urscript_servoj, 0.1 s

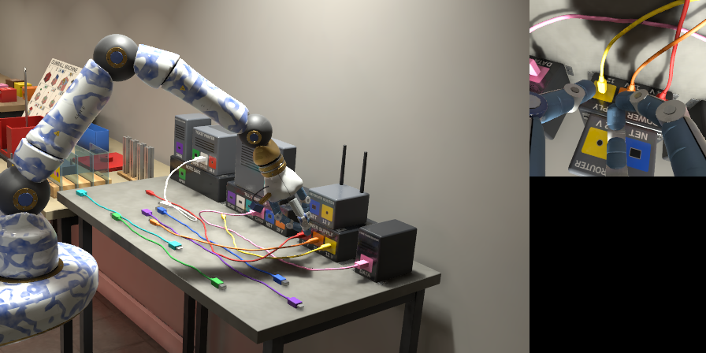R joints 12 29 -17 95 22 29 -111, 611 -251 90, 46 -18 -87, 36 93 0, 15, tips 0 -32 147, 7 3 145, -6 2 145. Torso joints 414. Base. Camera -424 -1419 653, 59 75 -28, 80 -60 6
servoj([0.2158, 0.5084, -0.3052, 1.6529, 0.3864, 0.5133, -1.9445])
rq_move(228)
set_thumb([0.000, -0.032, 0.147])
set_index([0.007, 0.003, 0.145])
set_middle([-0.006, 0.002, 0.145])
set_torso([0.414])
set_base([0.000, 0.000, 0.0000])

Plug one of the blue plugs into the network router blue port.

servoj([0.1015, 0.5096, -0.4349, 1.6821, 0.3325, 0.5038, -1.7236])
rq_move(234)
set_thumb([0.000, -0.033, 0.147])
set_index([0.003, 0.003, 0.144])
set_middle([-0.004, 0.003, 0.144])
